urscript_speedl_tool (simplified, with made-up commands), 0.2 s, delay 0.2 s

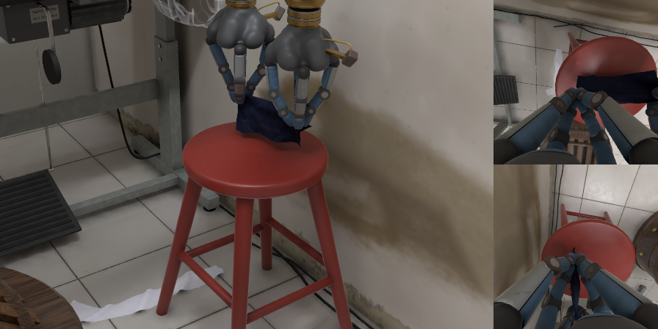R 103 540 1201, 0 100 0, -100 0 1, 2, tips 0 -9 181, 8 2 183, 1 13 181, -12 -2 181. L -10 540 1320, 0 100 0, 100 0 -2, 0, tips 0 11 182, 9 0 183, -2 -8 183, -14 -1 181. Camera 1078, 0 47 88, 100 -1 0

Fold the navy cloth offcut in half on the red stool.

right: speedl(in_tool([0.055, 0.062, 0.031, 0.00, 0.00, 0.00]), a=5)
right: rq_move(255)
right: set_thumb([0.000, 0.000, 0.000])
right: set_index([0.000, 0.000, 0.000])
right: set_middle([0.000, 0.000, 0.000])
right: set_ring([0.000, 0.000, 0.000])
left: speedl(in_tool([-0.061, -0.058, 0.035, 0.00, 0.00, 0.00]), a=5)
left: rq_move(255)
left: set_thumb([0.000, 0.000, 0.000])
left: set_index([0.000, 0.000, 0.000])
left: set_middle([0.000, 0.000, 0.000])
left: set_ring([0.000, 0.000, 0.000])
